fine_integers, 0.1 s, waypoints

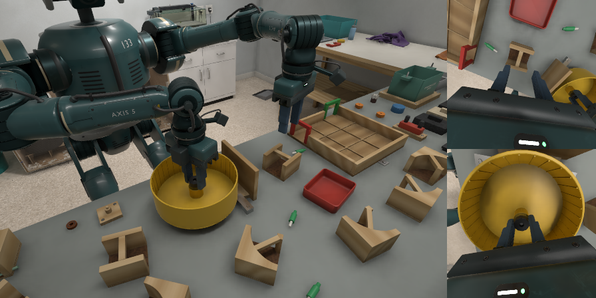R 510 -1 74, 1 -1 -100, 98 21 1, 29. L 579 245 159, 0 0 -100, 12 -99 0, 46. Base. Camera 879 -225 477, -61 52 -59, 66 75 -2
51008,-122,7434,19656,24342,32,2902,57925,24517,15874,-31335,-1865,9,4611,0,0,0

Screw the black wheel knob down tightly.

51009,-166,7484,26947,15980,68,2168,57890,24457,15884,-31328,-1916,1,4611,13,-11,-1
